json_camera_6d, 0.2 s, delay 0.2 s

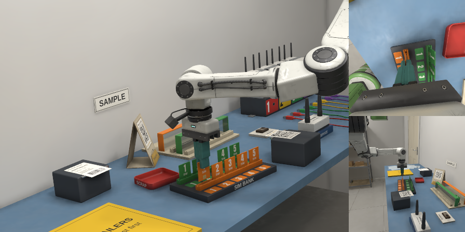R 76 125 1555, 8 96 25, -68 -13 72, 2. Base. Camera 607, -8 -96 -25
{"arm": {"position": [0.076, 0.125, 1.555], "rotation": [-0.732, 0.228, -0.642, -0.677, -0.132, 0.724], "gripper": 0.002}, "base": [0.000, 0.000, 0.000]}

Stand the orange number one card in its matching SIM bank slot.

{"arm": {"position": [0.077, 0.130, 1.557], "rotation": [-0.731, 0.227, -0.643, -0.677, -0.132, 0.724], "gripper": 0.000}, "base": [0.000, 0.000, 0.000]}
